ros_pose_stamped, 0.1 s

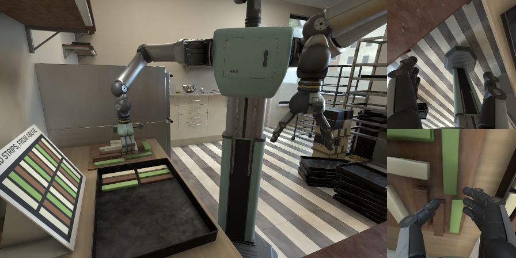R 134 -592 72, -6 -4 -100, 66 75 -7, 46, tips 0 -32 145, 23 31 147, 0 31 147, -23 31 146. L 360 174 276, 0 0 -100, 0 -100 0, 126, tips 0 76 145, 23 -74 147, 0 -74 147, -23 -74 147. Base. Camera 1014 14 472, -93 -25 -27, -27 96 2
right_pose: {position: {x: 0.1345, y: -0.5921, z: 0.0719}, orientation: {x: -0.354, y: -0.934, z: 0.032, w: 0.021}}
right_gripper: {position: 0.0456}
right_thumb: {thumb_x: 0.0000, thumb_y: -0.0325, thumb_z: 0.1449}
right_index: {index_x: 0.0230, index_y: 0.0306, index_z: 0.1465}
right_middle: {middle_x: 0.0000, middle_y: 0.0308, middle_z: 0.1465}
right_ring: {ring_x: -0.0230, ring_y: 0.0306, ring_z: 0.1464}
left_pose: {position: {x: 0.3600, y: 0.1736, z: 0.2760}, orientation: {x: -1.000, y: 0.000, z: 0.001, w: 0.001}}
left_gripper: {position: 0.1261}
left_thumb: {thumb_x: 0.0000, thumb_y: 0.0757, thumb_z: 0.1449}
left_index: {index_x: 0.0230, index_y: -0.0740, index_z: 0.1466}
left_middle: {middle_x: 0.0000, middle_y: -0.0740, middle_z: 0.1466}
left_ring: {ring_x: -0.0230, ring_y: -0.0740, ring_z: 0.1466}
base: {forward: 0.0000, left: 0.0000, turn_left: 0.000}

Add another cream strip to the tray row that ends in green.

right_pose: {position: {x: 0.1074, y: -0.6394, z: 0.0718}, orientation: {x: -0.340, y: -0.940, z: 0.023, w: 0.016}}
right_thumb: {thumb_x: 0.0000, thumb_y: -0.0326, thumb_z: 0.1448}
right_index: {index_x: 0.0230, index_y: 0.0304, index_z: 0.1464}
right_middle: {middle_x: 0.0000, middle_y: 0.0313, middle_z: 0.1464}
right_ring: {ring_x: -0.0230, ring_y: 0.0305, ring_z: 0.1464}
left_pose: {position: {x: 0.3602, y: 0.1737, z: 0.2760}, orientation: {x: -1.000, y: 0.000, z: 0.002, w: 0.001}}
base: {forward: -0.0002, left: -0.0001, turn_left: 0.000}
